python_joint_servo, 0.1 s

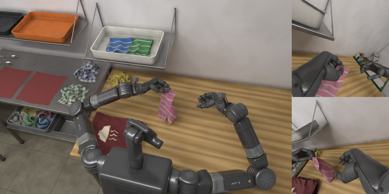R joints 77 68 -24 115 101 -70 71, 485 -211 270, -2 84 -54, 99 -4 -10, 30, tips 15 24 124, 21 69 125, 4 69 125, -13 69 122, -28 72 109. L joints 100 40 -61 114 75 -45 97, 515 -34 286, -10 -92 -38, -99 12 -3, 0, tips 16 -47 121, 21 -60 125, 4 -57 124, -13 -54 122, -28 -56 110. Torso joints 136. Base. Camera -298 -257 1293, 58 25 -78, 27 -96 -10
right.servo_j([1.341, 1.179, -0.428, 2.006, 1.769, -1.225, 1.235])
right.gripper.move(0.030)
right.move_thumb(0.015, 0.024, 0.124)
right.move_index(0.021, 0.069, 0.125)
right.move_middle(0.004, 0.069, 0.125)
right.move_ring(-0.013, 0.069, 0.122)
right.move_little(-0.028, 0.072, 0.109)
left.servo_j([1.749, 0.704, -1.070, 1.986, 1.304, -0.787, 1.693])
left.gripper.move(0.000)
left.move_thumb(0.016, -0.047, 0.121)
left.move_index(0.021, -0.060, 0.125)
left.move_middle(0.004, -0.057, 0.124)
left.move_ring(-0.013, -0.054, 0.122)
left.move_little(-0.028, -0.056, 0.110)
torso.move(0.136)
base.move(0.000, 0.000, 0.000)

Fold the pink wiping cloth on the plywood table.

right.servo_j([1.310, 1.170, -0.426, 2.034, 1.754, -1.150, 1.379])
right.gripper.move(0.029)
right.move_thumb(0.015, 0.025, 0.124)
right.move_little(-0.028, 0.071, 0.109)
left.move_thumb(0.017, -0.057, 0.117)
left.move_index(0.020, -0.049, 0.121)
left.move_middle(0.004, -0.054, 0.122)
left.move_little(-0.028, -0.057, 0.110)
